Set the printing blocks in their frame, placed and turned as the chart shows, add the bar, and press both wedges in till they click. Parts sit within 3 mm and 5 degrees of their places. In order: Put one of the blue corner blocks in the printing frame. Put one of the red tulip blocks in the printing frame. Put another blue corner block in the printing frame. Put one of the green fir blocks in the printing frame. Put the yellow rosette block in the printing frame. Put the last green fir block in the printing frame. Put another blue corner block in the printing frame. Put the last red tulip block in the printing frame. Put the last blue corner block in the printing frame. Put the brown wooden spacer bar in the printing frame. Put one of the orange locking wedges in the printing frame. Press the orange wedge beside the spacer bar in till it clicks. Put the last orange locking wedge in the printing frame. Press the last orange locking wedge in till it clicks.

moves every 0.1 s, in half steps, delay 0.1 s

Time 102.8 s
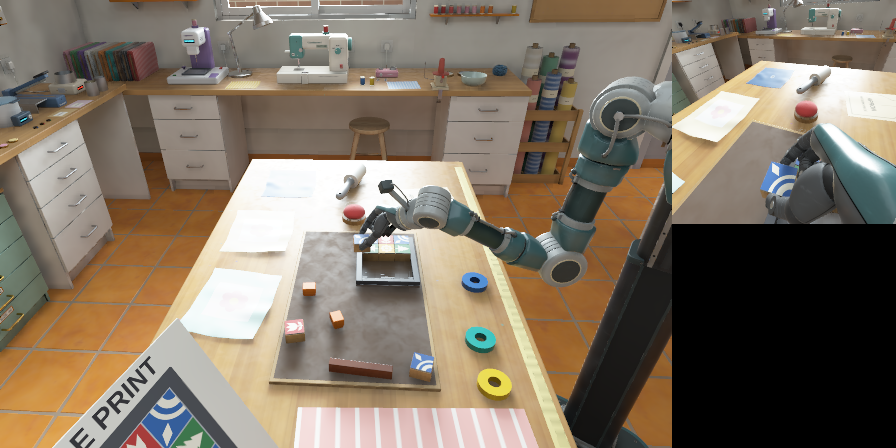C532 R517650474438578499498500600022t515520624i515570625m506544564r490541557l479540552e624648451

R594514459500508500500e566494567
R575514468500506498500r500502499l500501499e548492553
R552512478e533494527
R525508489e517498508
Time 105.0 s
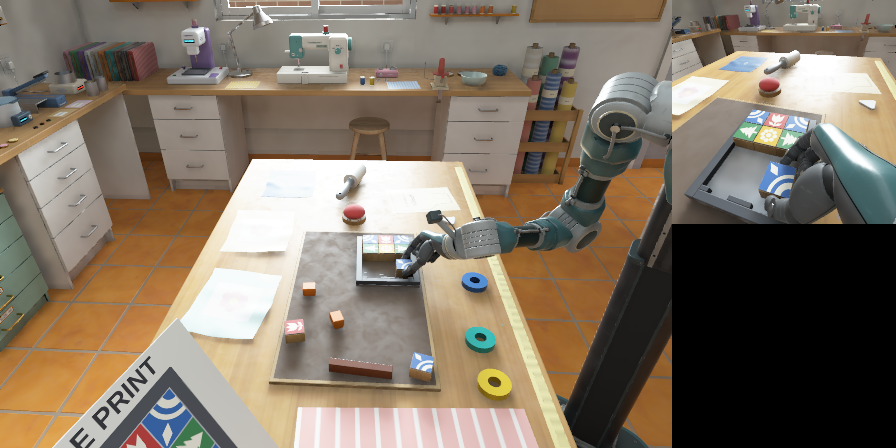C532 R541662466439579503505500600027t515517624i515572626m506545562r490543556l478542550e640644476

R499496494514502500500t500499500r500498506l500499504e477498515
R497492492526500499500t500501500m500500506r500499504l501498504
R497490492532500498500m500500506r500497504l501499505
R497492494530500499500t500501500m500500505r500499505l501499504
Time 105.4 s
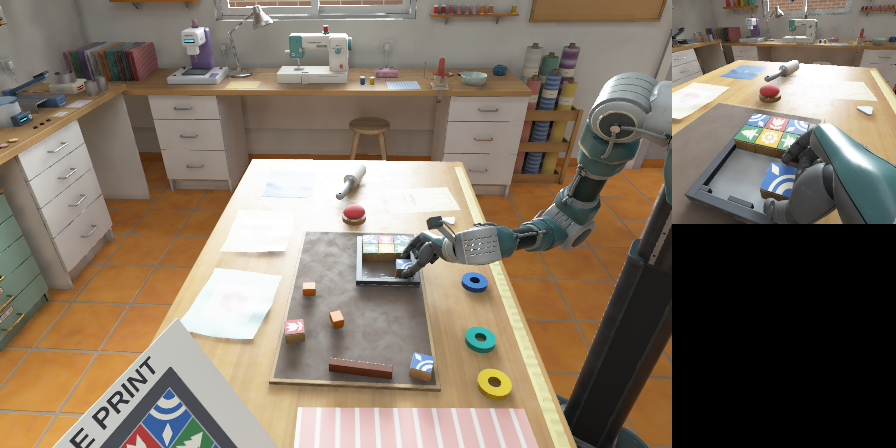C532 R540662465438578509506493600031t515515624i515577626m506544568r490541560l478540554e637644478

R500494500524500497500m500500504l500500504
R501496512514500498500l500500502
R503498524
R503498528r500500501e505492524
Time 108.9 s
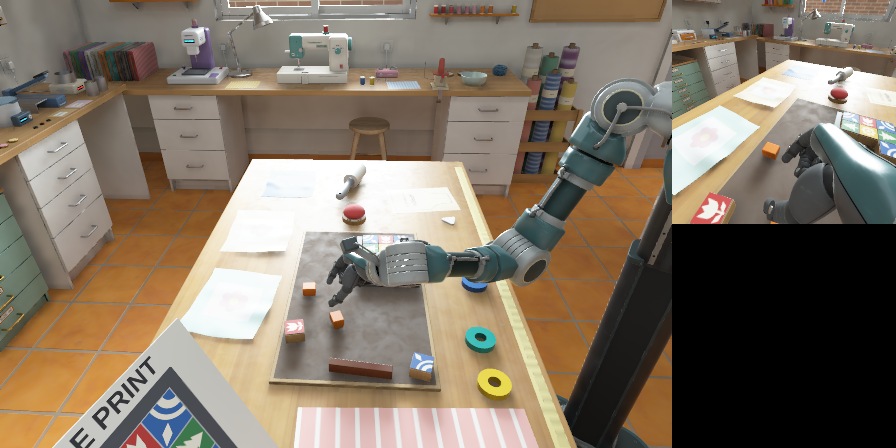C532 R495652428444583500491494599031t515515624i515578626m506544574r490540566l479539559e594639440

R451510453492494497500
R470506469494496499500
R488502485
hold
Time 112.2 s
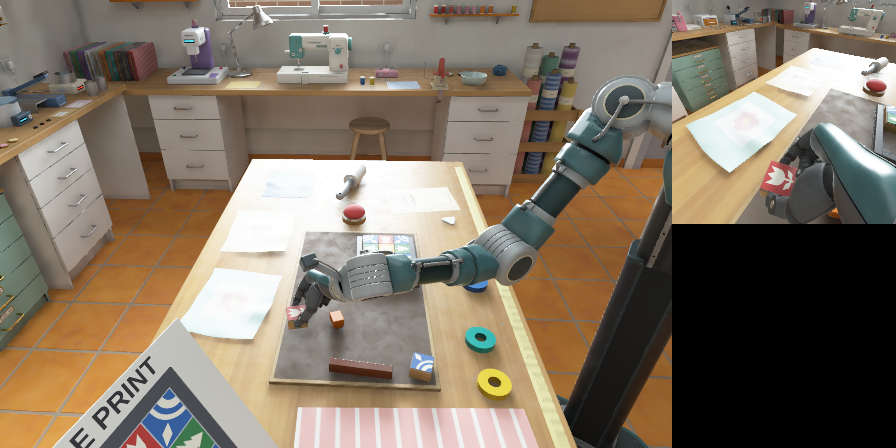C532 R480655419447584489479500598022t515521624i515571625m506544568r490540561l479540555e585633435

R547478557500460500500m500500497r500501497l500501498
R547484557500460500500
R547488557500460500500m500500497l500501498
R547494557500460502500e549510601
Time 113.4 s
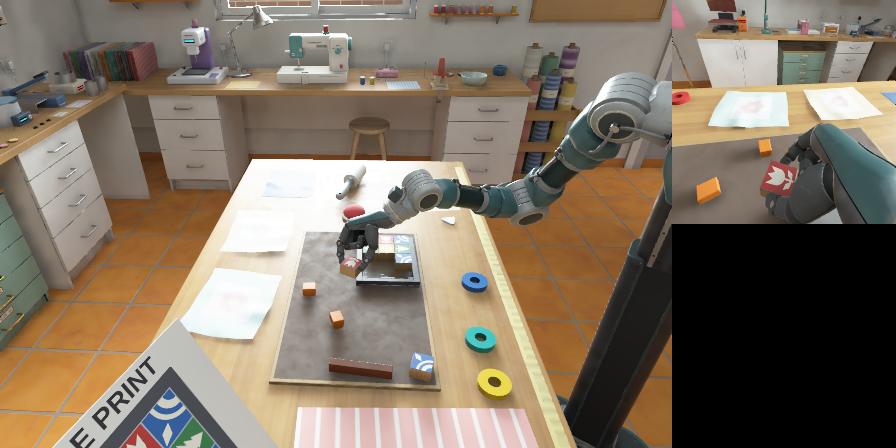C532 R509651454474584453413500548022t515521624i515571625m506545563r490543556l478542551e617635495

R544506553500460500500
R544510553500462500500
R542510550500464500500
R532508539498472500500
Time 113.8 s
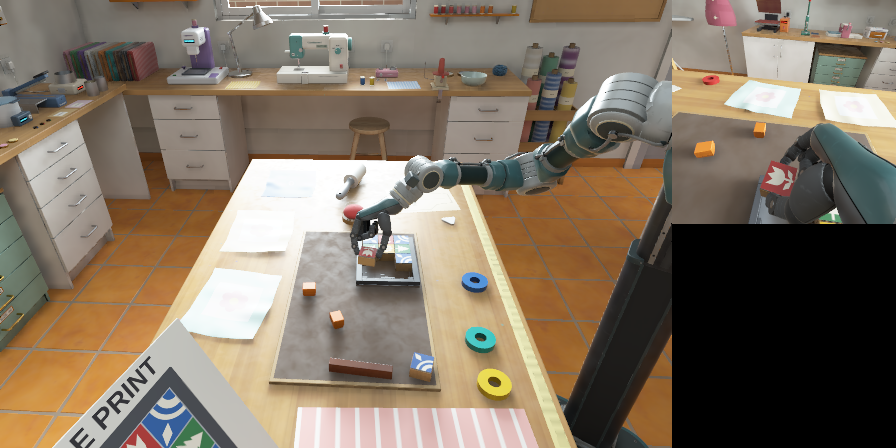C532 R518652466488584447402500521022t515521624i515571625m506545563r490543556l478542551e627623511

R521504526498480500500
R511502511500488500500
hold
hold
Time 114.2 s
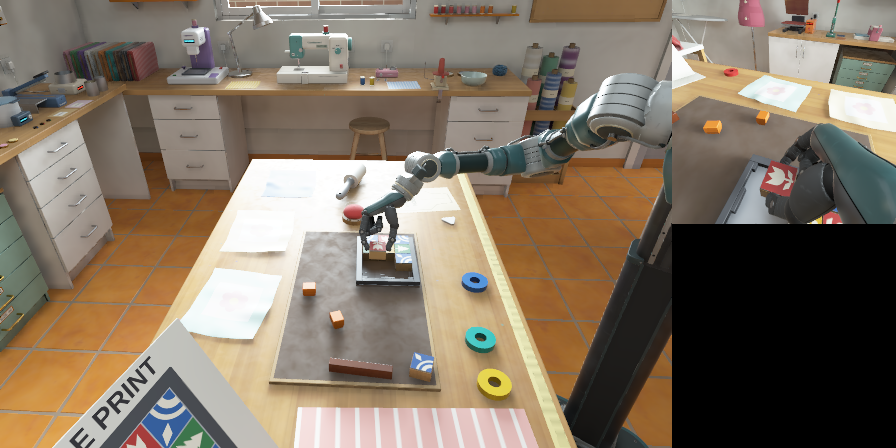C532 R523653472496584446400499506022t515521624i515571625m506545563r490543556l478542551e630617517

hold
hold
R502502496
hold
R500500496
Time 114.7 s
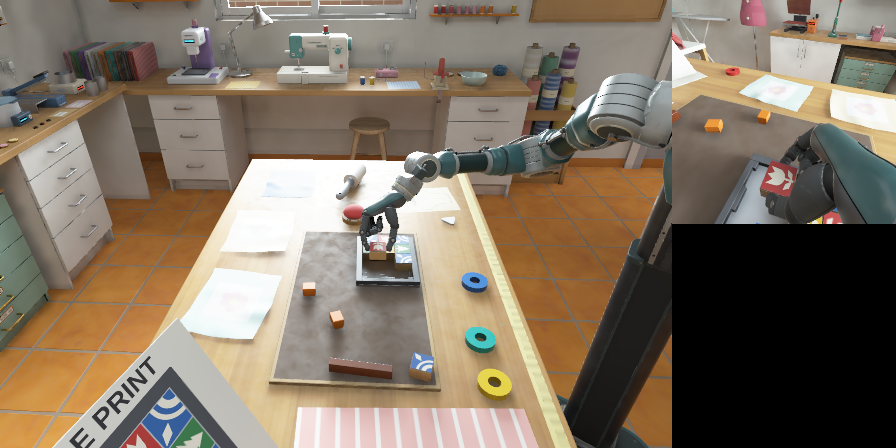C532 R524653472497584446400500505022t515521624i515571625m506545563r490543556l478542551e630617517

hold
hold
R502500498
R502502498
R502508498
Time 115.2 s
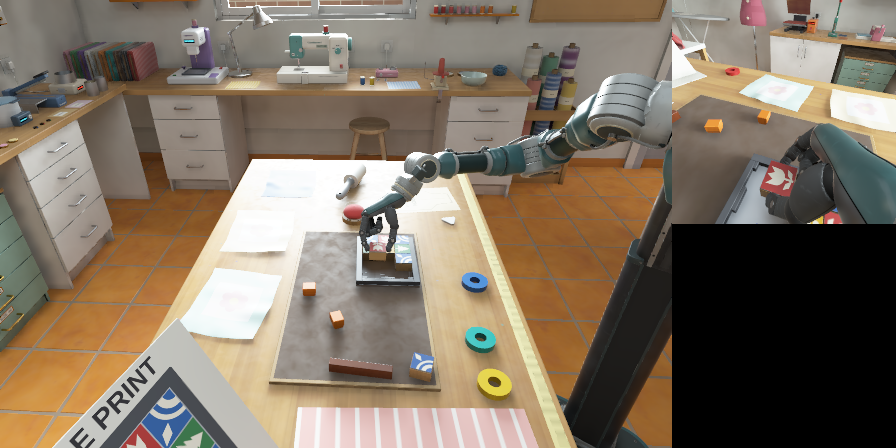C532 R523654472497584446400500505022t515521624i515571625m506545563r490543556l478542551e629617517

R500518498
R500528498
R502530498
R502530498
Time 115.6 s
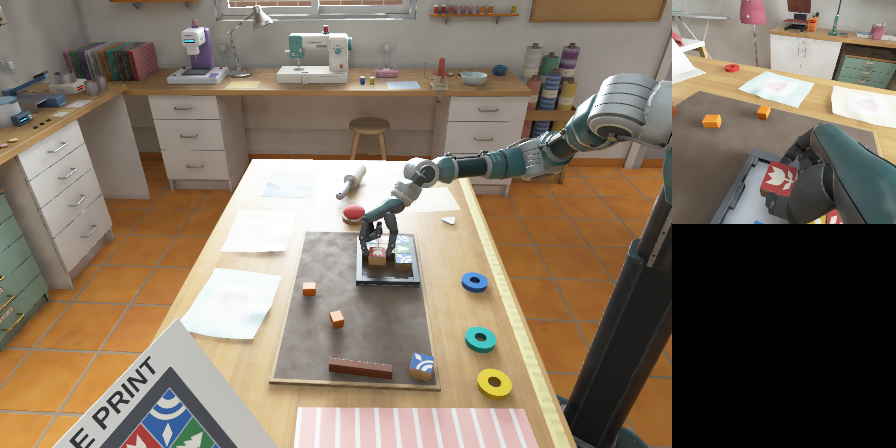C532 R523657472497584446400500505022t515521624i515571625m506545563r490543556l478542551e630618516

R502524500
R500516504
R501506506t501508499i501493499
R503500506t501500500i500499500
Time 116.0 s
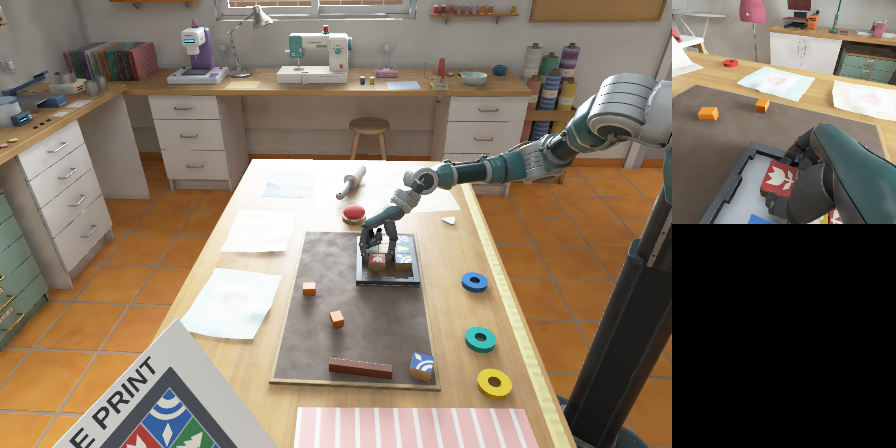C532 R523663472497584446400500505022t515521624i515571625m506545563r490543556l478542551e630619515

R502500504t500499500i500501500
Rt499498500i500501500
Rt499498500i500502500
Rt499497500i500503500
R500498498500500496500t500497500i500504500
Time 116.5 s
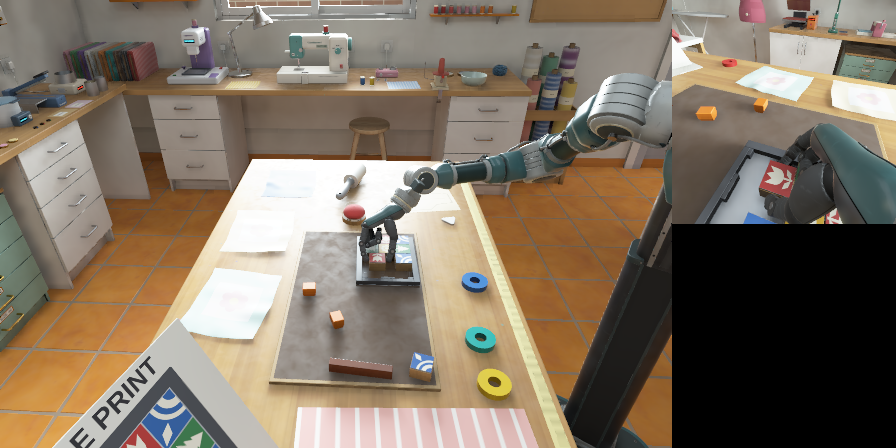C532 R524663473497584446400500505025t516519625i515573625m506545563r490543556l478542551e630619515

R500496496499500490500m500499504r500499504l500498502
R497494494500500480500t500499500i500502500m500499506r500499503l500499503
R495492494499500470500m500500507r500498507l501498506
R497492494498500468500m500500506r500500504
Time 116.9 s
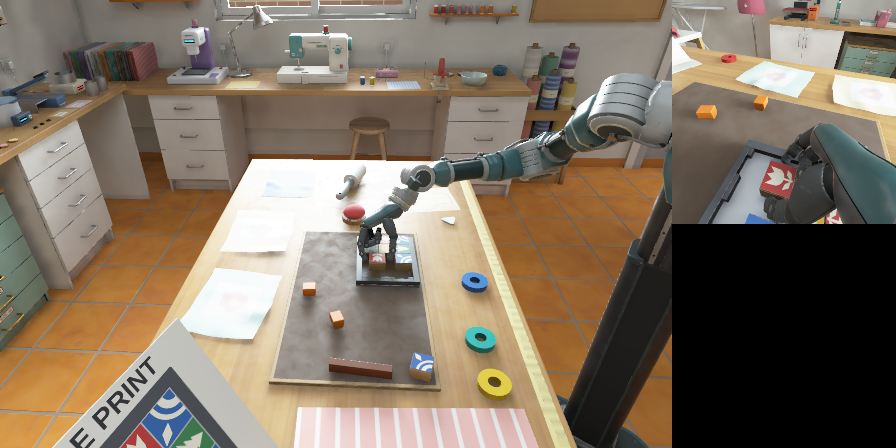C532 R524662473503584445400507505030t515516625i515577625m506544566r490542559l478540553e627618516

R499494494499500472500m500500505r500501504l500500503
R509494493500500482500m500499504r500500502l500500502
R522496496501500492500l500500502
R530498497r500499501
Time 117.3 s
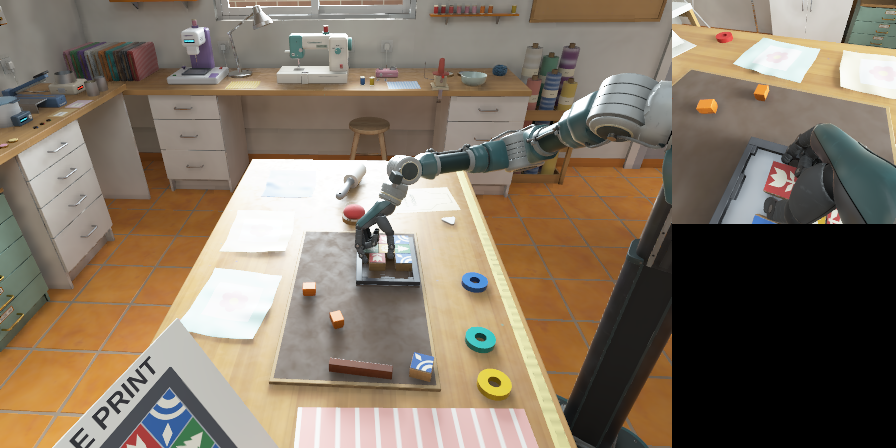C532 R524661472518581444403525505030t515516625i515577625m506544572r490542563l478540557e619613519

R530500497r500499501
R524500497r500499501
R514500498r500499501
R506500497
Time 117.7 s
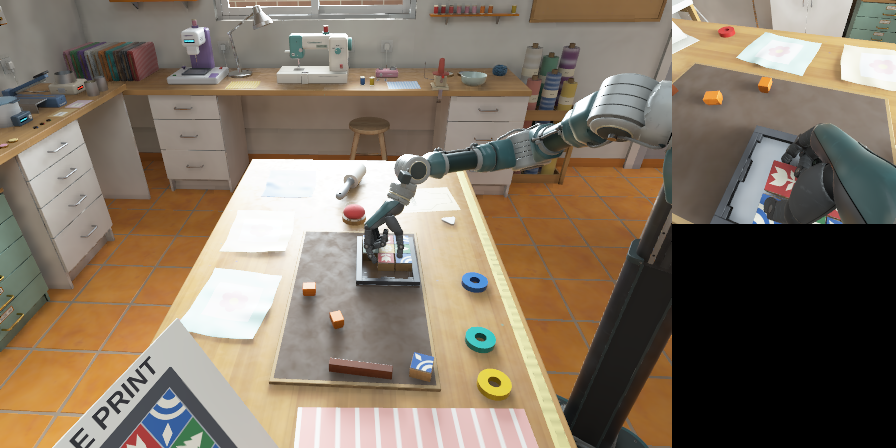C532 R530661472520581445404527506030t515516625i515577625m506543574r490541565l478540559e624613520

Rr500500501
hold
R502498498
hold
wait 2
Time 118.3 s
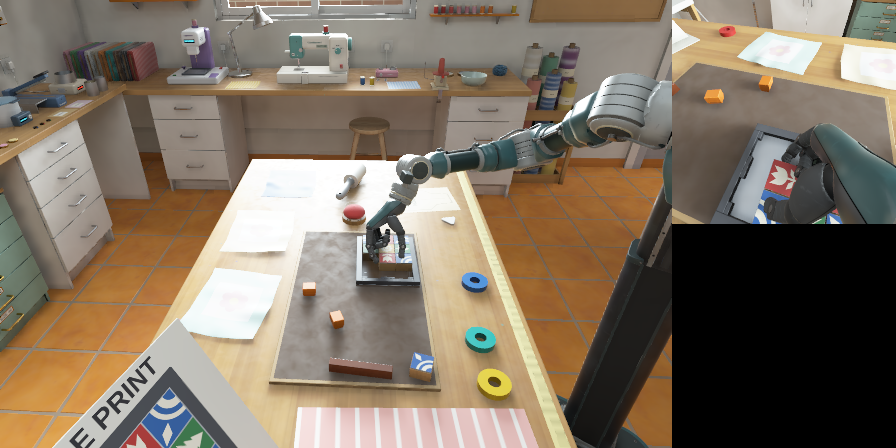C532 R530661472520581445404527506030t515516625i515578625m506543574r490540566l478540559e624613520

R502498498
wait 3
R498498498
R494496497
R493486491
R496476478500502502500t500499500i500501500
R504466449500506504500
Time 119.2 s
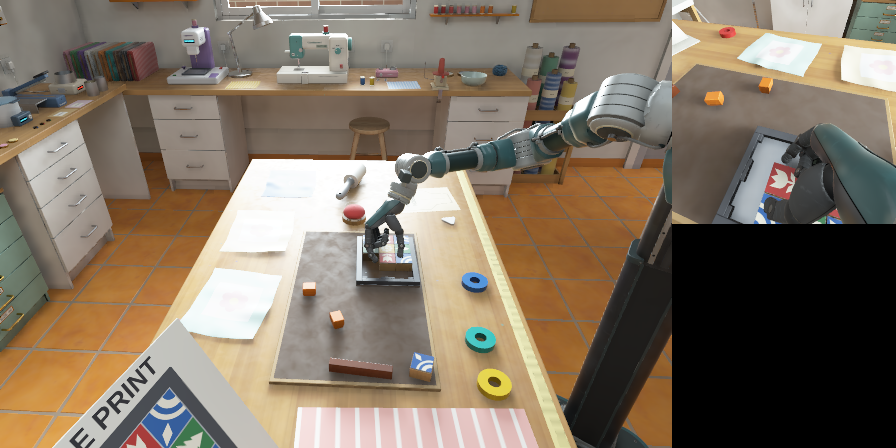C532 R529660472520581445404527506030t515516625i515577625m506543574r490540566l478540559e623613520

R514464422501508508500
R519468401501510510500i500501500
R520476393501512512500
R520486389501512512500
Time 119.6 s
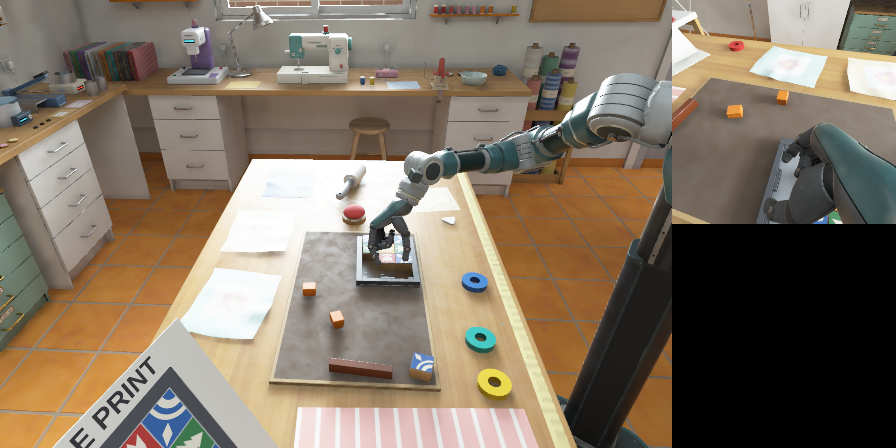C532 R531653457513582444403522511031t515515625i515578625m506543574r490540566l478540559e623615518

R520496389501512512500
R520500387501512512500
R520500387501512512500
R520502389503512512500
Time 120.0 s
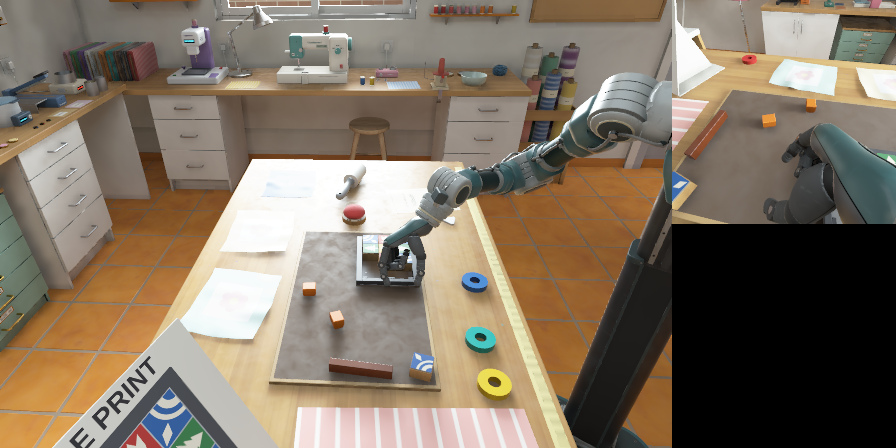C532 R534651434500583444403514520031t515515625i515579625m506543574r490540566l478540559e621626508

R520504389503514512500e483556415
R520510391503512512500
R519516397503512512500
R515514420503508508500
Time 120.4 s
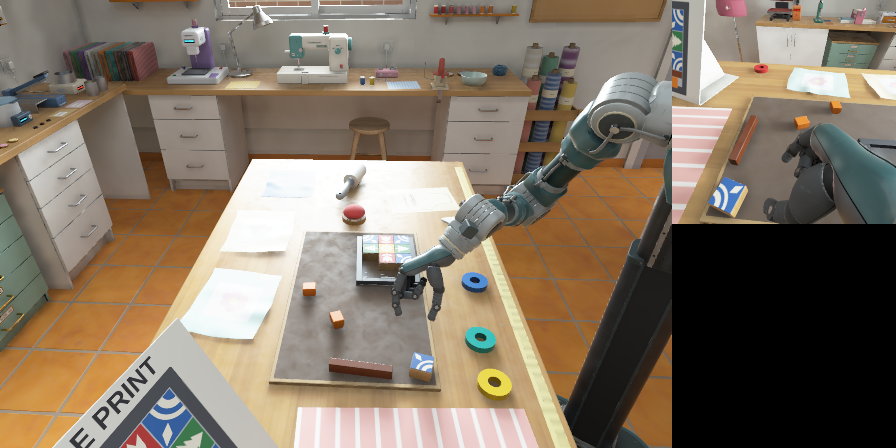C532 R538652411488584447405505529031t515515625i515579625m506543574r490540566l478540559e618638490

R512508446503506506500
R507504475
hold
hold
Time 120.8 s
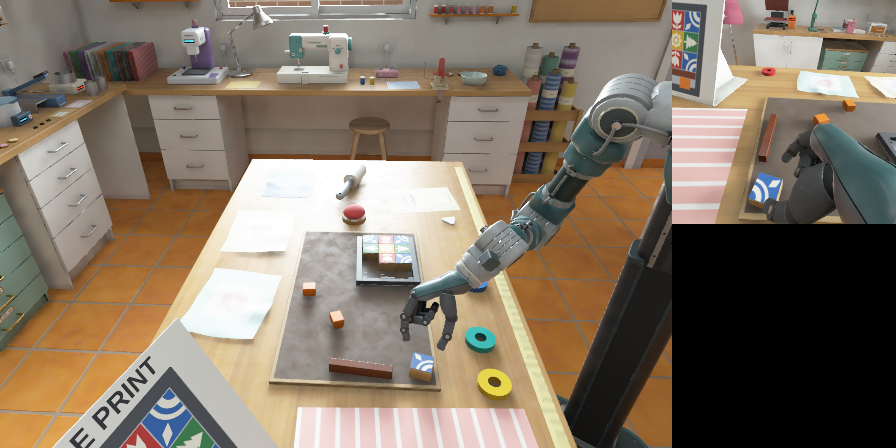C532 R540655398482584449406500534031t515515625i515579625m506543574r490540566l478540559e619643478

hold
hold
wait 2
R502500502
hold
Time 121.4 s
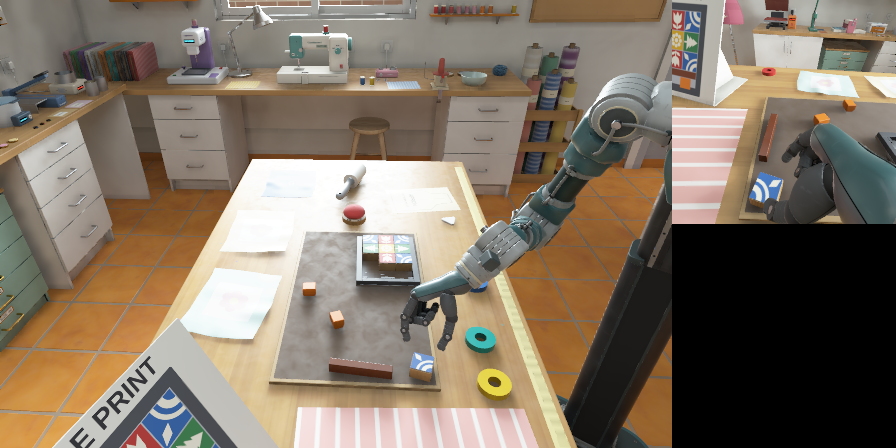C532 R540655398482584449406500534031t515515625i515579625m506543574r490540566l478540559e619643478

hold
hold
R502504496
R501512490
R502524482
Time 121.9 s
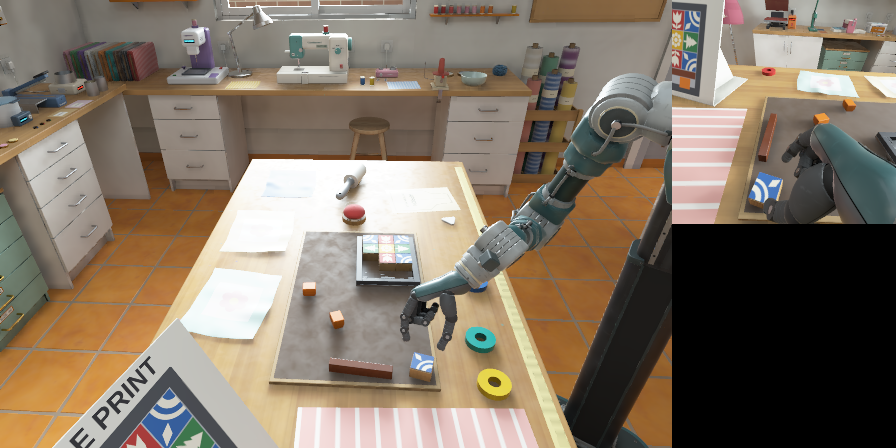C532 R540655398482584449406500534031t515515625i515579625m506543574r490540566l478540559e619643478

R502532478500498502500
R500532482e502500498
R501528490t500503500i500497500e500500502
R502520496t500505500i500495500
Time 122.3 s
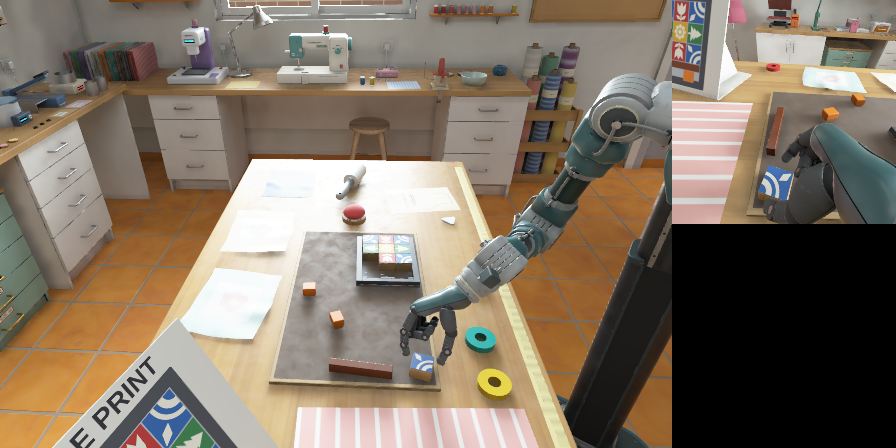C532 R539660395482584449406500533031t515515625i515579625m506543574r490540566l478540559e620644475

R504514500t500505500i500495500
Rt500505500i500495500
Rt500504500i500495500
R502498500t500504500i500495500
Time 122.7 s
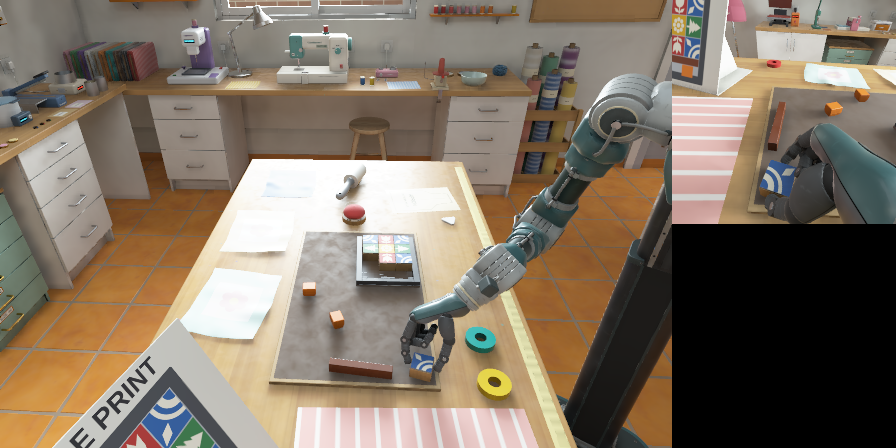C532 R539664394482584449406500533025t515519625i515574625m506543574r490540566l478540559e620644475

Rt500503499i500497499
R502496500t500508498i501492498m500500498r500500498l501500499
R502488500t501513497i502487497m500500497r500500497l501500497
R502478500t501514497i502486497m500500497
R501464506500502500500t501514497i502486497m500500497r500500497
